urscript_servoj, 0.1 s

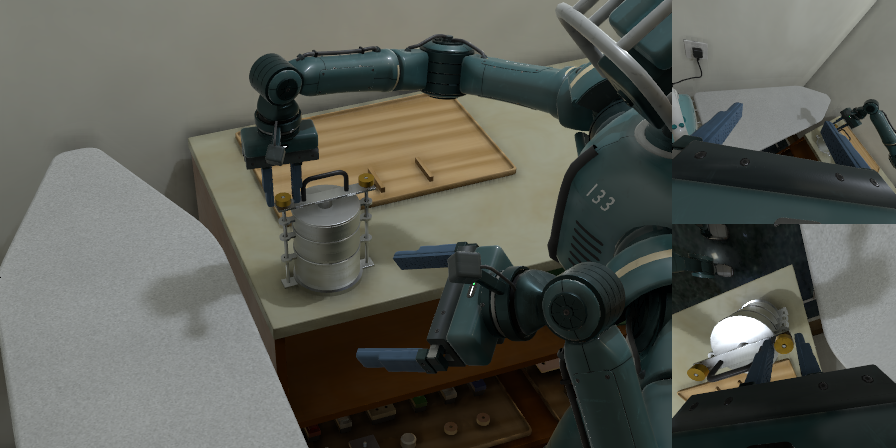R joints 79 38 -67 78 77 -104 109, 550 -248 181, 0 -1 -100, 96 29 0, 30. L joints 15 71 44 136 -85 83 39, 362 312 450, 84 -37 -40, -27 -92 28, 110. Torso joints 431. Base. Camera 333 1161 1199, 8 -79 -60, -100 -8 -2
servoj([1.3729, 0.6610, -1.1689, 1.3535, 1.3454, -1.8083, 1.9054]) # right
rq_move(185) # right
servoj([0.2618, 1.2398, 0.7706, 2.3656, -1.4881, 1.4399, 0.6762]) # left
rq_move(0) # left
set_torso([0.431])
set_base([0.000, 0.000, 0.0000])

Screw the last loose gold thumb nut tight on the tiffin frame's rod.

servoj([1.3892, 0.6582, -1.1617, 1.3513, 1.3522, -1.8281, 1.9063]) # right
servoj([0.2618, 1.2388, 0.7718, 2.3658, -1.4879, 1.4411, 0.6758]) # left
set_base([0.000, 0.000, 0.0002])
